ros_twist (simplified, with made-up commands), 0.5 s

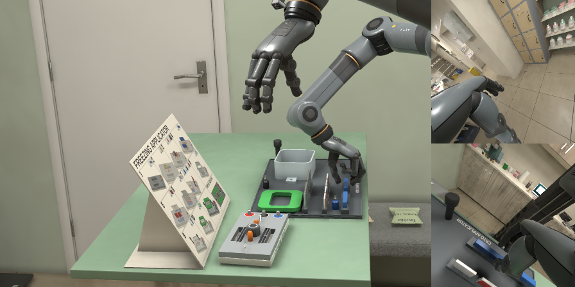R 370 -305 59, 0 0 -100, -98 18 0, 24, tips 17 27 123, 25 67 124, 6 67 124, -13 41 67. L 601 335 463, 0 0 -100, -71 -70 0, 96, tips 17 13 122, 29 -106 123, 6 -107 125, -18 -107 121. Camera 682 1517 748, 2 -96 -29, -100 0 -7

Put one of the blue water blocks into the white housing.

right_twist: {linear: {x: -0.001, y: -0.002, z: -0.028}, angular: {x: 0.00, y: 0.00, z: -0.01}}
right_gripper: {position: 0.024}
right_thumb: {thumb_x: 0.000, thumb_y: 0.000, thumb_z: 0.000}
right_index: {index_x: 0.000, index_y: 0.000, index_z: 0.000}
right_middle: {middle_x: 0.000, middle_y: 0.000, middle_z: 0.000}
right_ring: {ring_x: 0.000, ring_y: 0.000, ring_z: 0.000}
left_twist: {linear: {x: 0.000, y: 0.000, z: 0.000}, angular: {x: 0.00, y: 0.00, z: 0.00}}
left_gripper: {position: 0.096}
left_thumb: {thumb_x: 0.000, thumb_y: 0.000, thumb_z: 0.000}
left_index: {index_x: 0.000, index_y: 0.000, index_z: 0.000}
left_middle: {middle_x: 0.000, middle_y: 0.000, middle_z: 0.000}
left_ring: {ring_x: 0.000, ring_y: 0.000, ring_z: 0.000}
